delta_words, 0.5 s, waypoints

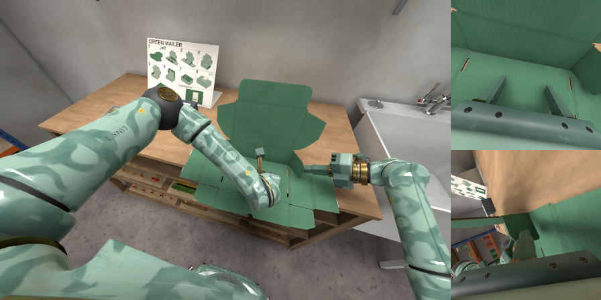R 284 440 285, -72 54 43, 47 84 -26, 0. L 125 477 297, 21 69 69, 96 0 -28, 80. Base. Head 17 50. Camera 1296, 0 76 64, 100 0 0

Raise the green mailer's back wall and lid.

R left 67 up 1 away 39 tipaway 0 L left 2 down 12 away 4 tipnear 17 tipleft 4 B500500500
